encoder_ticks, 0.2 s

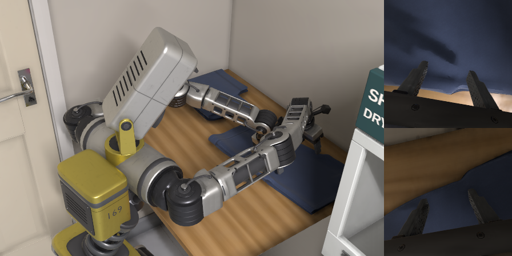R joints 97 13 -114 41 -83 62 39, 692 -179 873, 40 -6 -92, -16 -99 0, 66. L joints 102 -19 -113 51 -79 68 61, 518 -150 871, 30 -4 -95, -15 -99 -1, 66. Torso joints 321. Base. Camera -517 -805 1900, 57 57 -60, 71 -70 1
3152,2193,751,2514,1102,2750,2491,66,3211,1829,761,2631,1145,2824,2741,66,321,0,0,2048

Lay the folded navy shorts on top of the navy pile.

3151,2193,750,2515,1101,2748,2492,66,3211,1830,760,2634,1143,2822,2744,66,321,0,0,2048
